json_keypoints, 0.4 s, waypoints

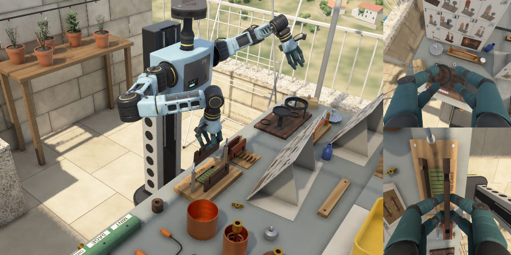R 400 -289 177, -9 5 -99, -100 1 9, 3, tips 19 -10 129, 19 10 130, -19 10 130, -19 -10 130. L 440 387 323, 51 21 -83, 31 -95 -5, 28, tips 19 22 131, 19 -22 131, -19 -22 131, -19 22 131. Base. Camera 1090 -1294 1008, -52 67 -53, 78 62 3
{"right": {"points": [411.2, -295.3, 296.8, 411.7, -289.4, 176.4, 388.5, -289.2, 178.6], "thumb": [19.0, -9.9, 129.3], "index": [18.6, 9.6, 130.0], "middle": [-18.6, 9.7, 130.3], "ring": [-18.6, -9.8, 130.1]}, "left": {"points": [378.2, 362.0, 423.0, 447.1, 364.3, 321.9, 432.6, 409.5, 324.2], "thumb": [18.6, 21.8, 130.9], "index": [18.6, -22.0, 131.1], "middle": [-18.6, -22.0, 131.1], "ring": [-18.6, 22.0, 131.1]}, "base": [0.0, 0.0, 0.000]}

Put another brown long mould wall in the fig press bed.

{"right": {"points": [409.2, -305.3, 222.7, 406.4, -299.4, 102.5, 386.5, -299.2, 104.6], "thumb": [19.0, 9.9, 118.4], "index": [18.6, -22.2, 109.0], "middle": [-18.6, -22.2, 108.4], "ring": [-18.6, 22.0, 108.2]}, "left": {"points": [378.4, 362.1, 422.7, 447.4, 364.4, 321.6, 432.8, 409.8, 324.0], "thumb": [18.6, 22.5, 131.0], "index": [18.6, -21.7, 130.6], "middle": [-18.6, -21.7, 130.6], "ring": [-18.6, 21.7, 130.6]}, "base": [0.1, -0.1, 0.000]}
